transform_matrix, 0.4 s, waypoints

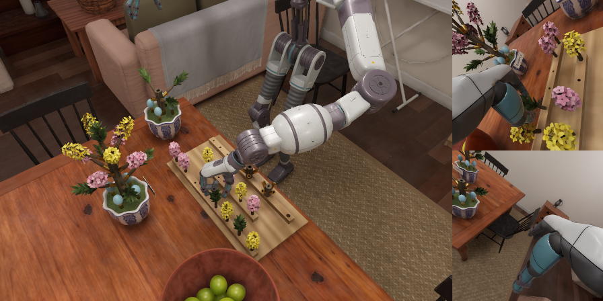R 469 -504 1114, 0 0 -100, 100 0 0, 119, tips 21 -14 152, 30 130 154, 6 130 155. L 795 381 888, 20 17 -96, -66 75 0, 24, tips 21 -26 153, 22 -87 154, 8 -54 89. Base. Camera 1184 900 1866, -42 -50 -76, -75 66 -1
right matrix: -0.001 1.000 -0.003 0.469 1.000 0.001 0.000 -0.504 0.000 -0.003 -1.000 1.114; gripper: 0.119; thumb: 0.021 -0.014 0.152; index: 0.030 0.130 0.154; middle: 0.006 0.130 0.155
left matrix: -0.726 -0.658 0.198 0.795 -0.635 0.753 0.173 0.381 -0.263 0.000 -0.965 0.888; gripper: 0.024; thumb: 0.021 -0.026 0.153; index: 0.022 -0.087 0.154; middle: 0.008 -0.054 0.089
base: 0.000 0.000 0.000

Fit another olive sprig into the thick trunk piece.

right matrix: -0.001 1.000 0.000 0.469 1.000 0.001 0.000 -0.504 0.000 0.000 -1.000 1.114
left matrix: -0.728 -0.658 0.191 0.795 -0.633 0.753 0.179 0.381 -0.262 0.010 -0.965 0.900; gripper: 0.009; thumb: 0.022 -0.030 0.153; index: 0.022 -0.083 0.154; middle: 0.008 -0.054 0.084
